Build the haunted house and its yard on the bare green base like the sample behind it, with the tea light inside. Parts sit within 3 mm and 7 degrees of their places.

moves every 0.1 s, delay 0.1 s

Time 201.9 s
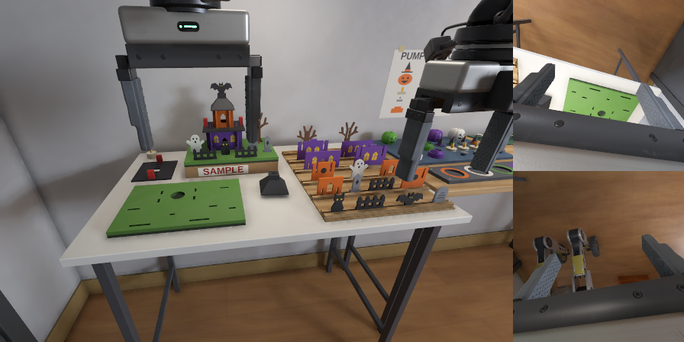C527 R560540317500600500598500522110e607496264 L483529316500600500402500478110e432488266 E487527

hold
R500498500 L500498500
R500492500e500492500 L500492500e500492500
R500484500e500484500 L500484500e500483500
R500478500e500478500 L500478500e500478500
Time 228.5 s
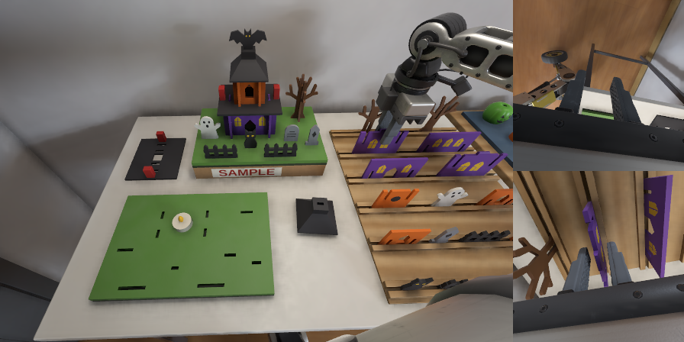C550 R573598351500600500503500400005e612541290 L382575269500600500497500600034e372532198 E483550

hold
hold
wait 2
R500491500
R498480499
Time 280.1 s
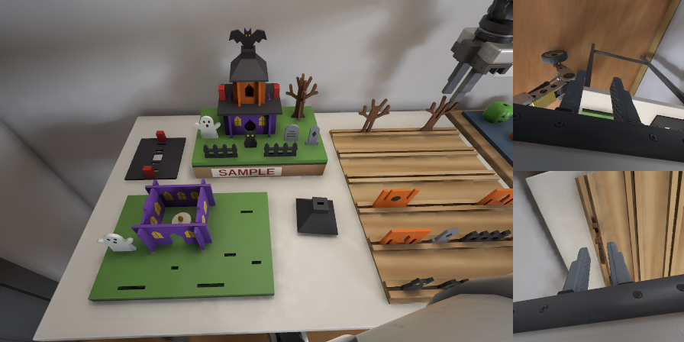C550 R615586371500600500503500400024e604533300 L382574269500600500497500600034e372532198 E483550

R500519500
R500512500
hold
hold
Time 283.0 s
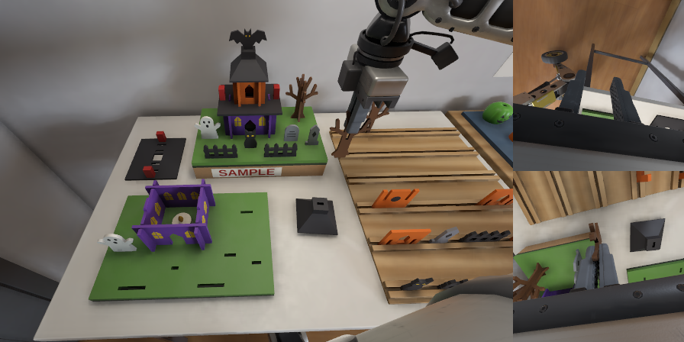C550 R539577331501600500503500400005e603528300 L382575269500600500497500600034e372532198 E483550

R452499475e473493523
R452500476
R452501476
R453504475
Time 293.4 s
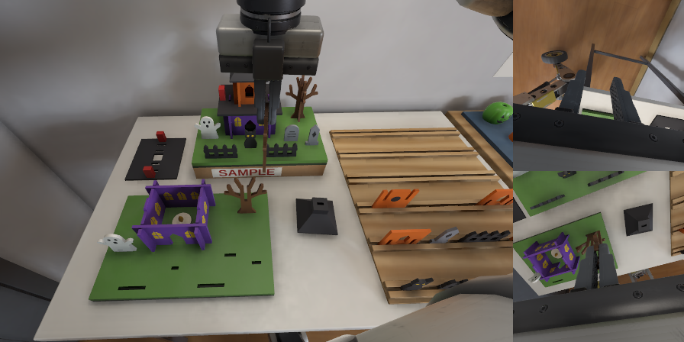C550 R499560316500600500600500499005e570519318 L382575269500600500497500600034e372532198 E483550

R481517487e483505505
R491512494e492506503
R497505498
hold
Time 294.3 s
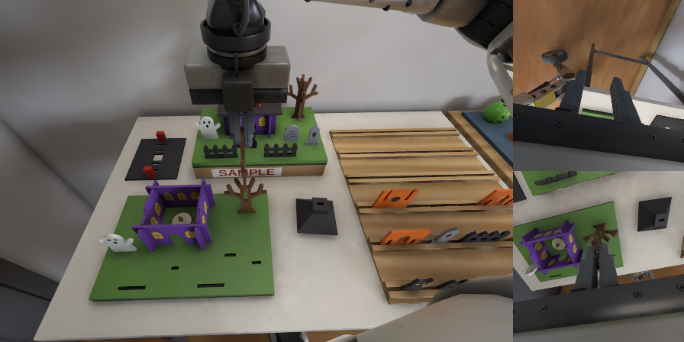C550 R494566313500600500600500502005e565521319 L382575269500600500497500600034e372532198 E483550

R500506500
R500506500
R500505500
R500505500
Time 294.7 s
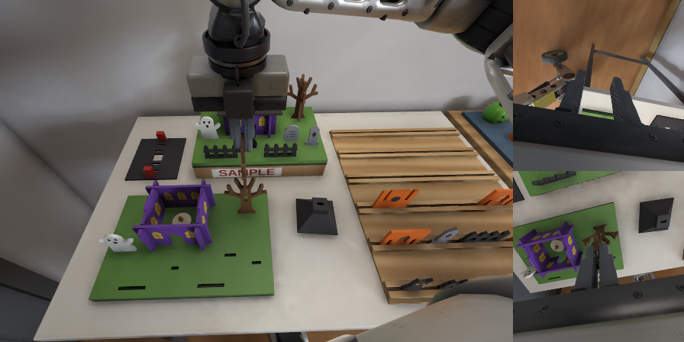C550 R494569313500600500600500502005e565522319 L382575269500600500497500600034e372532198 E483550

R500506500
R500506500
R500506500
R500506500
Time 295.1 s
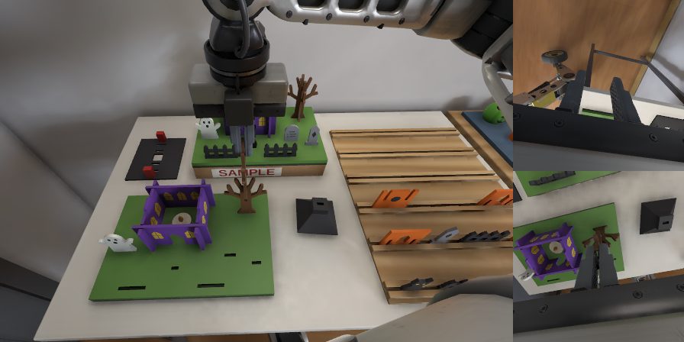C550 R494571313500600500600500502005e565524319 L382575269500600500497500600034e372532198 E483550

R500506500
R500505500
R500505500
R500505500
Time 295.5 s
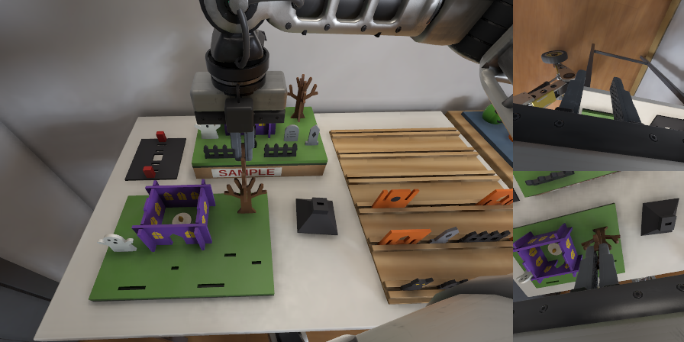C550 R494574313500600500600500502005e566525320 L382575269500600500497500600034e372532198 E483550

R500506500
R500506500
R500506500
R500506500
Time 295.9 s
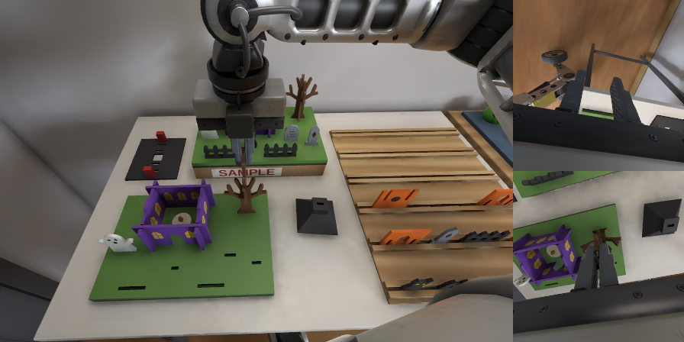C550 R494576313500600500600500502005e566526320 L382575269500600500497500600034e372532198 E483550

R500506500
R500505500
R500505500
R500506500
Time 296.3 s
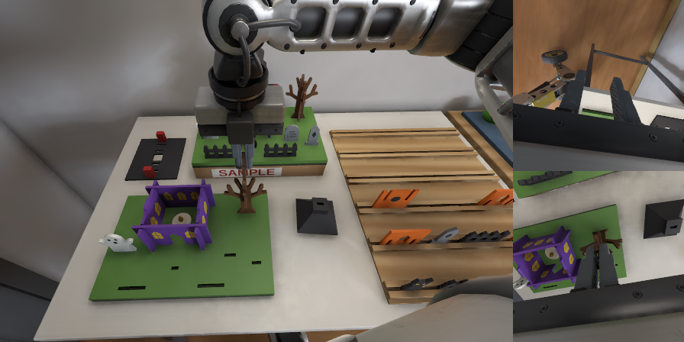C550 R494579313500600500600500502005e566528320 L382575269500600500497500600034e372532198 E483550

R500506500
R500506500
R500505500
R500505500
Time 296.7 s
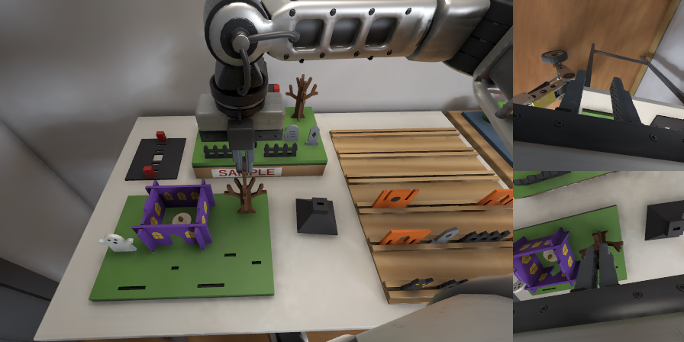C550 R494581313500600500600500502005e566529320 L382575269500600500497500600034e372532198 E483550

R500506500
R500506500
R500506500
R500506500
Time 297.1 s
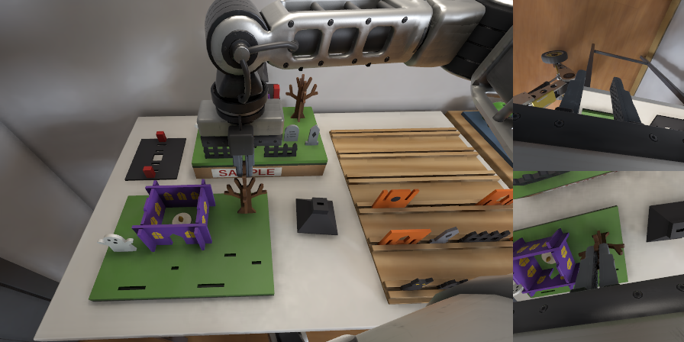C550 R494584313500600500600500502005e566530320 L382575269500600500497500600034e372532198 E483550

R500506500
R500505500
R500505500
R500505500
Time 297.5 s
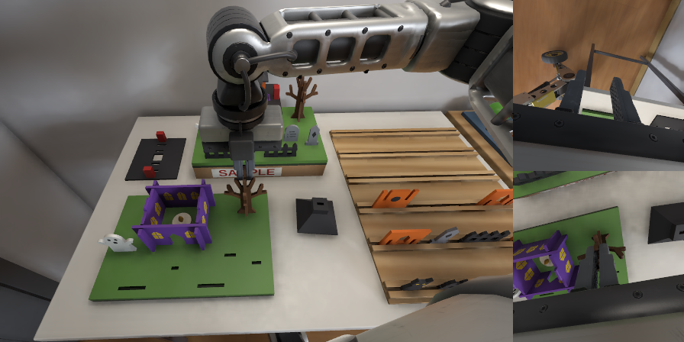C550 R494586313500600500600500502005e566531320 L382575269500600500497500600034e372532198 E483550

R500506500
R500506500
R500506500
R500506500
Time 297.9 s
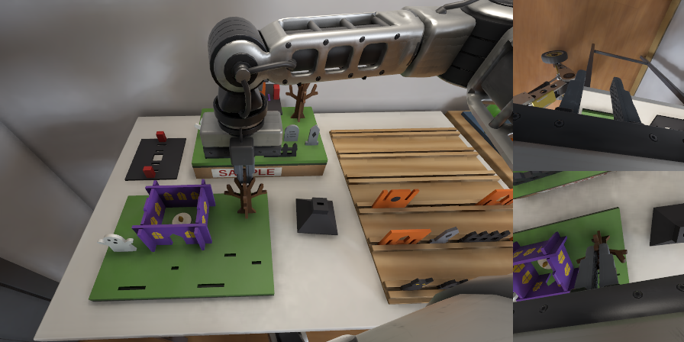C550 R494589313500600500600500502005e566533320 L382575269500600500497500600034e372532198 E483550

R500506500
hold
hold
R500501500500499500519
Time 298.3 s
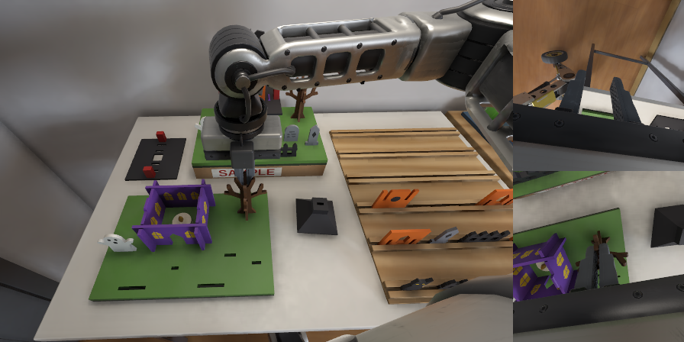C550 R494590313500600500600500502005e566534320 L382575269500600500497500600034e372532198 E483550

hold
R500501500500500500500
hold
R500500500
hold
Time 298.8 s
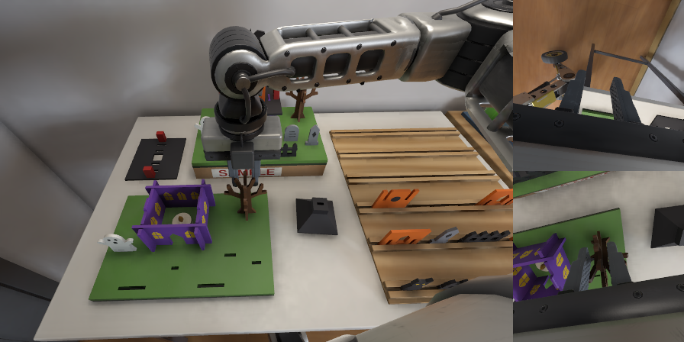C550 R494590313500600500600500503024e566534320 L382575269500600500497500600034e372532198 E483550

hold
R500485500
R502469500
R507460500500503500500
R513460499500507500500e513478496
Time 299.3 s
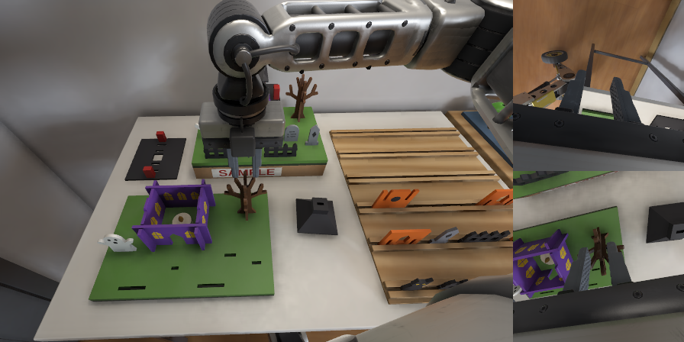C550 R496580313500600500600500501024e567529320 L382575269500600500497500600034e373532198 E483550

R519467499500512500500e517482494
R524477498500516500500e523488492
R528487498499518500500e527493490
R529492498500519500500
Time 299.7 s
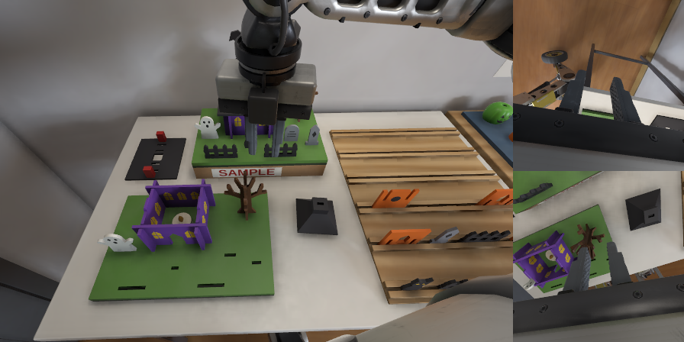C550 R505569312500600500598500479024e577523316 L382575269500600500497500600034e373532198 E483550

R531498498500519500500
R531502498500518500500
R531505499499518500500
R531507499499518499500
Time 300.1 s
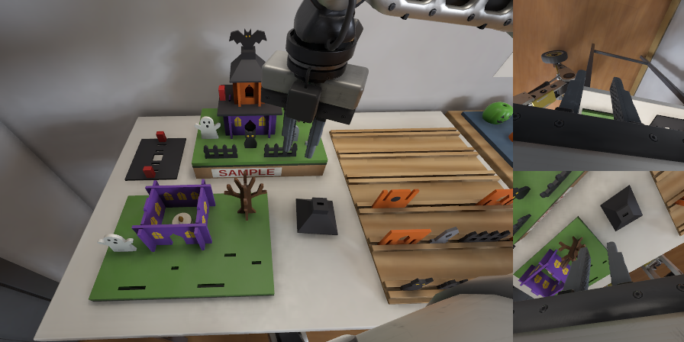C550 R519569311499600500588501453024e590524310 L382575269500600500497500600034e372532198 E483550

R531509498500518499500
R530510498500518500500
R530510498500518500500
R530510499500518499500
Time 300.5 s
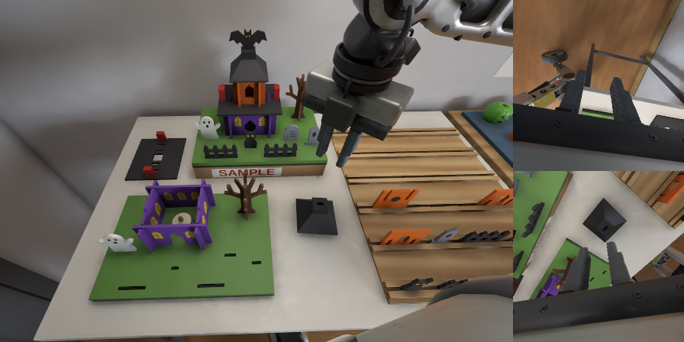C550 R530572311499600500575500433024e600526303 L382575269500600500497500600034e372532198 E483550

R529511498500518499500
R529511498500518500500
R530511498500518500500
R530511499500518500500
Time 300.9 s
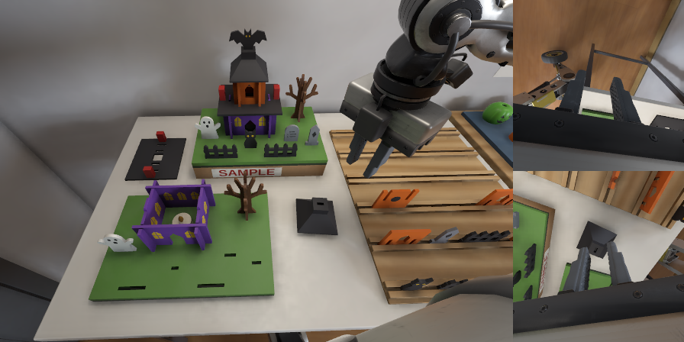C550 R543577310500600500554500416024e611530292 L382575269500600500497500600034e372532198 E483550

R529511499500518500500
R529511498500518500500
R530511498500518500500
R531511498500517500500
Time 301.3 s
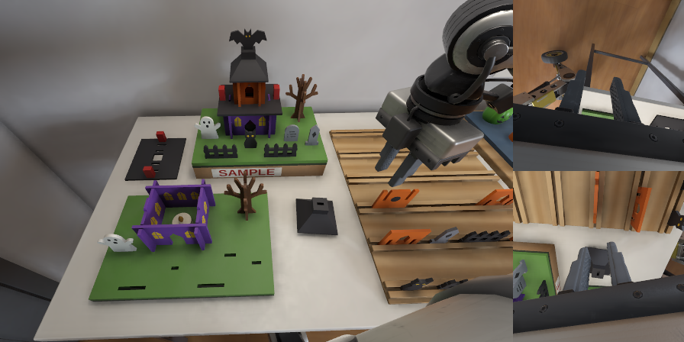C550 R558583309499600500526500403024e621532274 L382575269500600500497500600034e372532198 E483550

R528514498500512499500
R523515499500506499500
R513510500
hold
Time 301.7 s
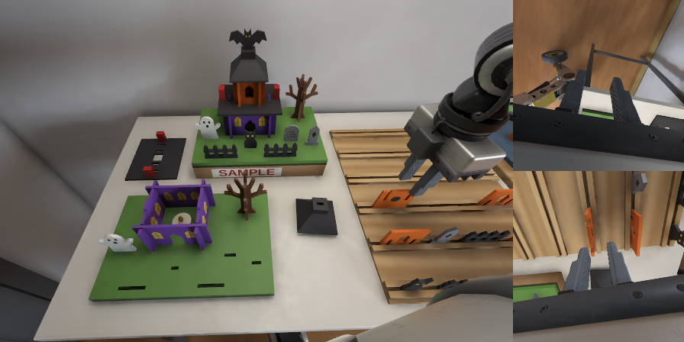C550 R567588308500600500514500401024e624533264 L382575269500600500497500600034e372532198 E483550

R500500500500500500500
hold
B499500499
B491500494
B476500485
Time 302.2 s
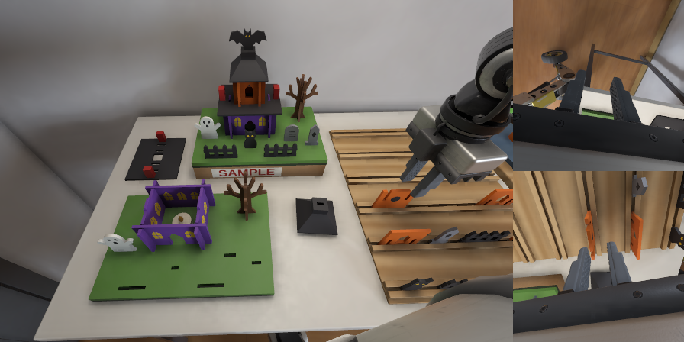C550 R567588308500600500514500401024e625533262 L382575269500600500497500600034e373532198 E483550

B460501477
R501499497 B451501472
B450501471
R500500500 L500500501 B458501475
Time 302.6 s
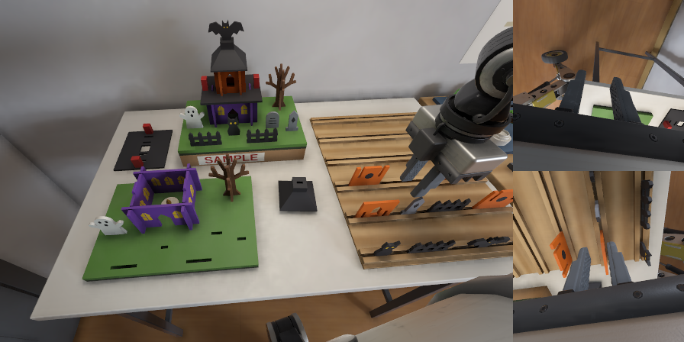C550 R567588308500600500514500401024e625533260 L382575269500600500497500600034e373532197 E483550

B472501483
L499501501
R499501502
hold
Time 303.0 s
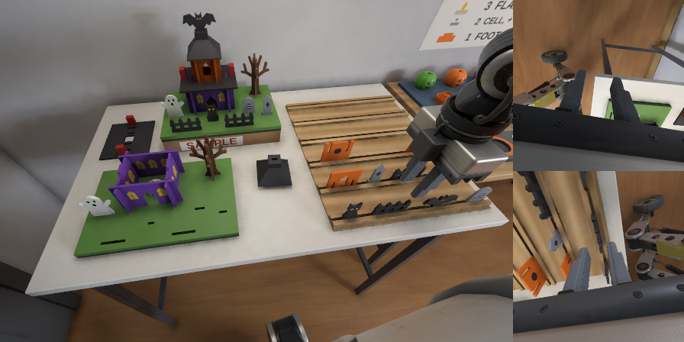C550 R567588308500600500514500401024e624533264 L382575269499600500496500600034e372532199 E483550

hold
hold
hold
R500502500
